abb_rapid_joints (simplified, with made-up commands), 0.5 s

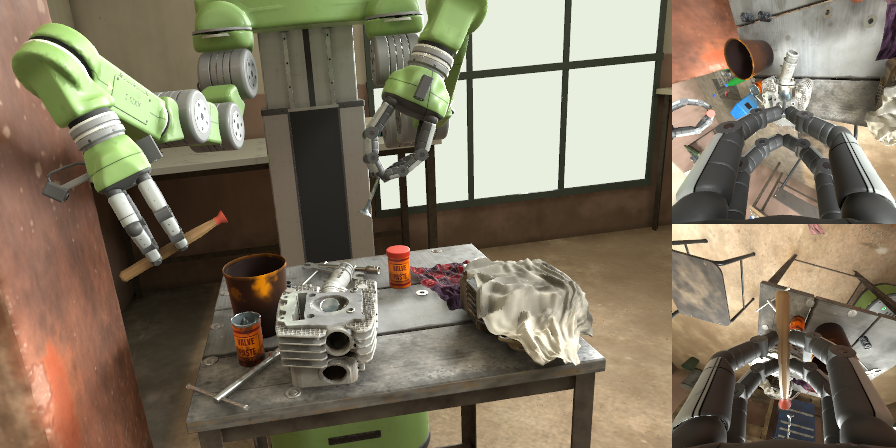R joints 15 53 38 24 82 -146 -141, 684 -260 195, 11 35 -93, -96 -21 -19, 7, tips 18 -12 146, 18 11 146, -18 11 145, -18 -12 145. L joints -3 31 58 43 101 -158 -6, 625 43 250, 14 -49 -86, 16 87 -47, 0, tips 19 7 146, 18 -9 146, -18 -6 146, -18 4 146. Torso joints 515. Base. Camera 1329 -97 398, -95 9 -29, 12 99 -9
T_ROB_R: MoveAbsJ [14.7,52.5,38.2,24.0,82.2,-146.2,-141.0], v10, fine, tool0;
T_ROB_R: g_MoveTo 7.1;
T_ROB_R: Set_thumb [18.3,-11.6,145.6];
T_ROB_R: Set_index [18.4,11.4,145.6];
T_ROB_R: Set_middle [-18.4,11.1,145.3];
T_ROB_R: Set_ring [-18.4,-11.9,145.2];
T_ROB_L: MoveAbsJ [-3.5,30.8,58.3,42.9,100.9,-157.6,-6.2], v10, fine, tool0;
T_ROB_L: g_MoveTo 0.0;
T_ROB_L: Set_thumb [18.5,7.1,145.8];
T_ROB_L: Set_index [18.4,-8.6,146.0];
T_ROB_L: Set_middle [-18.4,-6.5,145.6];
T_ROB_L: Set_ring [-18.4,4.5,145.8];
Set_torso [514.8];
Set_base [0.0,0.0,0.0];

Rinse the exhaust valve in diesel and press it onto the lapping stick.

T_ROB_R: MoveAbsJ [16.2,53.9,36.9,23.5,82.2,-146.4,-142.3], v40, fine, tool0;
T_ROB_R: g_MoveTo 0.0;
T_ROB_R: Set_thumb [18.0,13.4,130.7];
T_ROB_R: Set_index [19.4,-24.6,122.5];
T_ROB_R: Set_middle [-18.4,-23.8,122.6];
T_ROB_R: Set_ring [-17.4,23.1,124.3];
T_ROB_L: MoveAbsJ [-14.8,34.9,63.4,27.5,88.1,-165.4,-3.5], v150, fine, tool0;
T_ROB_L: Set_thumb [18.5,-1.7,142.0];
T_ROB_L: Set_index [18.4,5.6,139.8];
T_ROB_L: Set_middle [-18.4,6.5,139.6];
T_ROB_L: Set_ring [-18.4,-9.4,138.8];
Set_base [0.0,0.1,0.0];
